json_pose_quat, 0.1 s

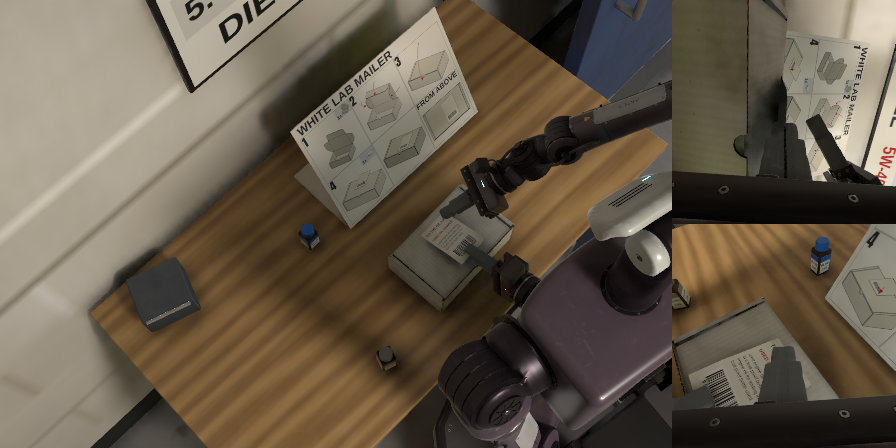R 447 -16 931, 22 78 -59, 96 -27 0, 0. L 357 -12 898, 96 21 -16, 16 3 99, 0. Base. Camera -64 447 2488, 37 -15 -92, -55 -83 -9
{"right": {"position": [0.447, -0.016, 0.931], "rotation": [0.275, -0.711, -0.537, -0.361], "gripper": 0.000}, "left": {"position": [0.357, -0.012, 0.898], "rotation": [0.405, 0.478, 0.592, 0.507], "gripper": 0.000}, "base": [0.000, 0.000, 0.000]}

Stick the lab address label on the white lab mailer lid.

{"right": {"position": [0.445, -0.001, 0.904], "rotation": [0.273, -0.709, -0.540, -0.361]}, "left": {"position": [0.356, -0.013, 0.893], "rotation": [0.404, 0.478, 0.593, 0.507]}}
